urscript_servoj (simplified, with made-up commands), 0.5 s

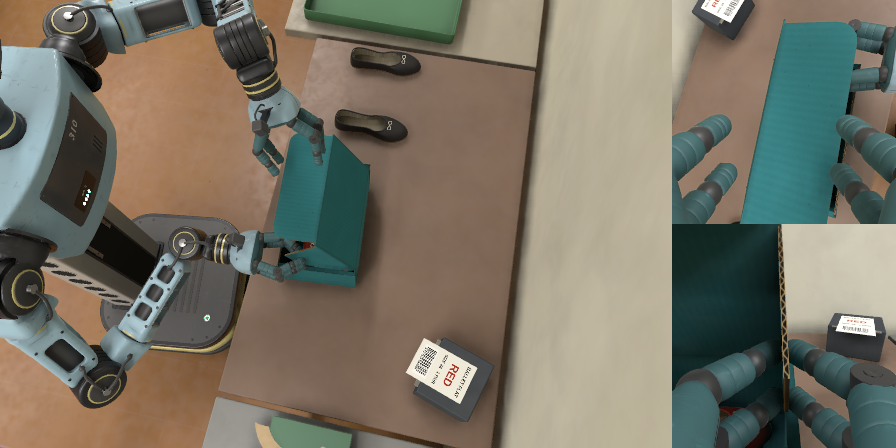R joints 10 29 -55 122 -57 -67 165, 503 -96 143, 100 -5 -4, -5 -100 0, 0, tips 18 -6 131, 19 7 130, -19 8 130, -19 -6 130. L joints 77 35 -51 109 79 -89 70, 499 44 301, 34 -46 -82, -94 -14 -32, 66, tips 19 41 131, 19 -42 131, -19 -41 131, -19 41 131. Torso joints 646. Base. Camera 643 -378 1158, -7 33 -94, 100 9 -4
right: servoj([0.1790, 0.4975, -0.9636, 2.1363, -0.9911, -1.1680, 2.8770])
right: rq_move(255)
right: set_thumb([0.018, -0.006, 0.131])
right: set_index([0.019, 0.007, 0.130])
right: set_middle([-0.019, 0.008, 0.130])
right: set_ring([-0.019, -0.006, 0.130])
left: servoj([1.3380, 0.6075, -0.8868, 1.8976, 1.3852, -1.5569, 1.2279])
left: rq_move(103)
left: set_thumb([0.019, 0.041, 0.131])
left: set_index([0.019, -0.042, 0.131])
left: set_middle([-0.019, -0.041, 0.131])
left: set_ring([-0.019, 0.041, 0.131])
set_torso([0.646])
set_base([0.000, 0.000, 0.0000])

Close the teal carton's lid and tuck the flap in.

right: servoj([0.1783, 0.4988, -0.9630, 2.1377, -0.9907, -1.1669, 2.8791])
right: set_thumb([0.018, 0.006, 0.125])
right: set_index([0.019, -0.010, 0.121])
right: set_middle([-0.019, -0.011, 0.120])
right: set_ring([-0.019, 0.009, 0.122])
left: servoj([1.4073, 0.4733, -1.0194, 1.8881, 1.1807, -1.5364, 1.1482])
left: rq_move(104)
left: set_index([0.019, -0.041, 0.131])
left: set_middle([-0.019, -0.042, 0.131])
